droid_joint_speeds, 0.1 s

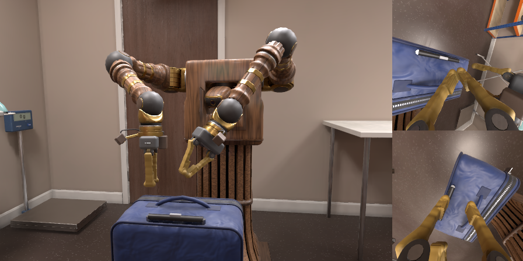R joints 102 25 54 79 104 57 132, 561 -173 717, 10 2 -100, -99 -13 -10, 36. L joints 112 -5 31 81 20 -5 25, 562 -75 743, 33 -55 -77, 46 -62 64, 0. Torso joints 251. Camera 1296 67 947, -98 -15 -12, -15 99 -1

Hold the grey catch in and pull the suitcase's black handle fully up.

[-0.17, -0.16, 0.02, -0.34, 0.10, 0.03, -0.03, 0.64, -0.15, -0.10, -0.04, -0.24, 0.01, -0.06, 0.01, 1.00, 0.000]
